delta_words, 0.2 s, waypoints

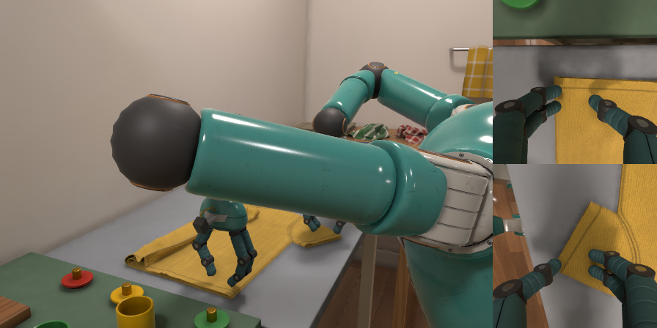R 182 392 913, 1 100 -1, -88 1 48, 34, tips 0 -26 145, 12 25 147, -12 25 147. L -43 390 697, -1 100 -1, -87 0 50, 34, tips 0 26 145, 12 -25 146, -12 -25 147. Base. Camera 425, 0 26 97, 100 1 0

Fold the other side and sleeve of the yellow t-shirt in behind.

R down 9 away 1 tipaway 0 open 1t500500500i500500500m500500500 L down 8 open 1t500500500i500500500m500500500 B500500500
